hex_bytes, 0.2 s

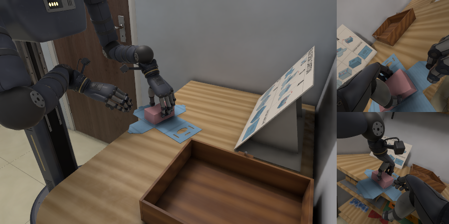R -184 410 745, 41 88 23, 88 -32 -35, 75, tips 15 2 125, 21 92 126, 4 92 125, -12 93 122, -27 94 107. L -38 440 758, 0 100 0, -64 0 77, 50, tips 16 -11 124, 21 -76 126, 4 -76 125, -13 -73 122, -28 -73 110. Base. Camera 478, 0 51 86, 100 0 0

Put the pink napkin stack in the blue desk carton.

80080080080080080037D8008008008008008008008008008008008008008008007FF80181A8007FE811A3C800800800800800800800800800800800800800800800800800800
